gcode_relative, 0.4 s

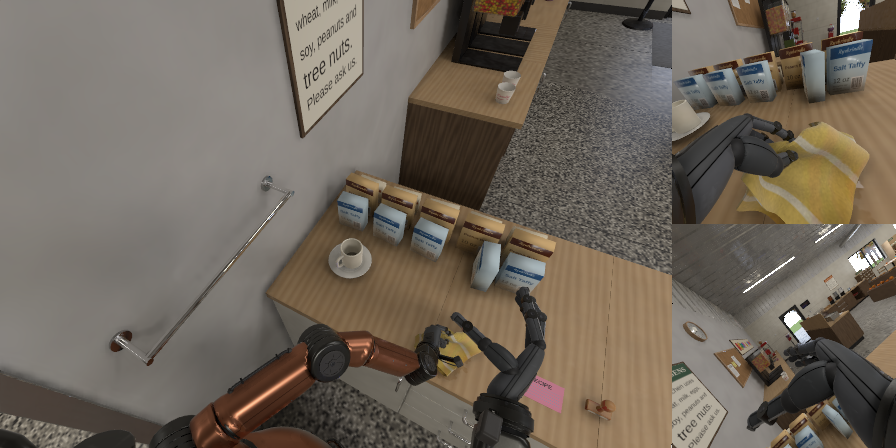R 418 -208 700, 69 72 5, 71 -69 10, 81, tips 13 -10 103, 18 89 104, 3 90 105, -11 90 102. L 614 -204 77, 36 -48 -80, -85 -52 -7, 0, tips 14 -37 102, 25 -49 105, 0 -48 104, -8 -37 46. Camera 153 -143 1147, 52 35 -78, 49 -87 -6

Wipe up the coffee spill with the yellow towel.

T1 G91 G1 X0.0 Y-0.1 Z0.0
T2 G91 G1 X13.8 Y43.5 Z80.7 A1.7 B-0.4 C5.6 S0.0
